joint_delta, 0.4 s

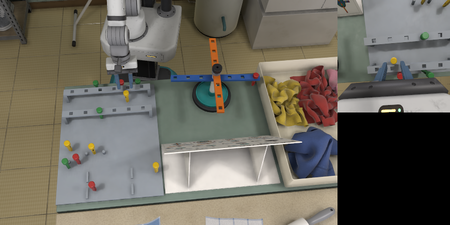R joints -8 2 138 4 25 -9, 428 56 113, 25 6 -97, 23 -97 0, 37. Torso joints 470. Camera 1157 313 1208, -50 -6 -87, -13 99 1

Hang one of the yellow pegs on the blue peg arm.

R498544505508451493500
